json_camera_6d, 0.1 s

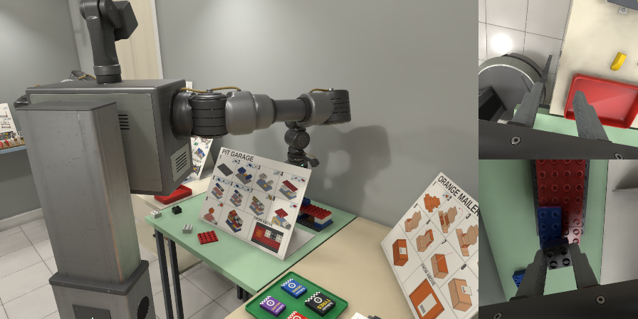R 222 118 1300, 3 94 33, -57 29 -77, 31. L -414 89 1454, 3 94 33, 74 -25 63, 41. Base. Camera 652, -4 -94 -33
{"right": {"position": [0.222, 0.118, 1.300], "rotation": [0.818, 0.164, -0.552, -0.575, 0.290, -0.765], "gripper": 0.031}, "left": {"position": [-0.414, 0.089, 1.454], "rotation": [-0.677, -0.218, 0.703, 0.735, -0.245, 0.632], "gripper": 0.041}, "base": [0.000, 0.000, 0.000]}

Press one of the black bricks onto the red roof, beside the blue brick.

{"right": {"position": [0.265, 0.130, 1.269], "rotation": [0.715, 0.201, -0.670, -0.698, 0.254, -0.669], "gripper": 0.000}, "left": {"position": [-0.414, 0.089, 1.453], "rotation": [-0.677, -0.218, 0.703, 0.735, -0.245, 0.632], "gripper": 0.041}, "base": [0.000, 0.000, 0.000]}
